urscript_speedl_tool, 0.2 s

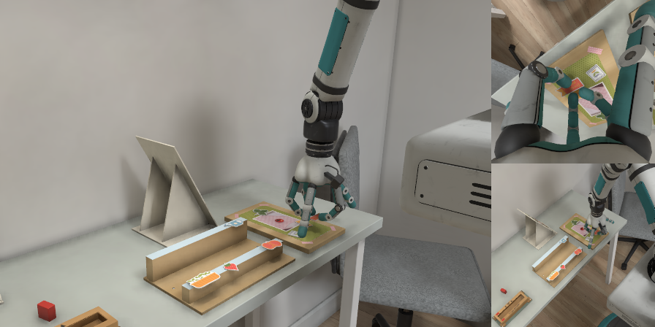R 165 404 955, 0 100 0, -77 0 64, 19, tips 0 -18 133, 109 -36 133, 10 14 133, -10 14 133, -109 -35 132. Base. Camera 451, 1 28 96, 100 -2 0

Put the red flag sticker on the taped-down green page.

speedl(in_tool([-0.013, -0.004, 0.092, -0.04, 0.01, 0.01]), a=5)
rq_move(227)
set_thumb([0.000, 0.000, 0.000])
set_index([0.000, 0.000, 0.000])
set_middle([0.000, 0.000, 0.000])
set_ring([0.000, 0.000, 0.000])
set_little([0.000, 0.000, 0.000])
set_base([0.000, 0.000, 0.00])
